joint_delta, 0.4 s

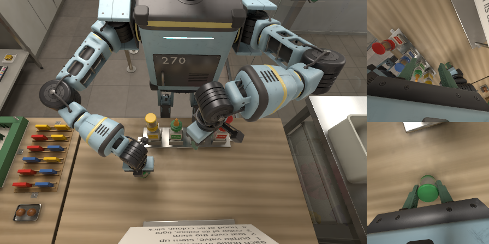R joints 83 36 -95 94 -104 77 60, 459 -183 32, 0 0 -100, 0 100 0, 43. L joints 117 18 -94 93 107 -91 -66, 431 41 297, 0 1 -100, 64 -76 -1, 56. Torso joints 512. Base. Camera 678 -50 863, -48 5 -88, 2 100 4

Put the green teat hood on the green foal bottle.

R497498499496501499498491 L495492501475496495484500 T501
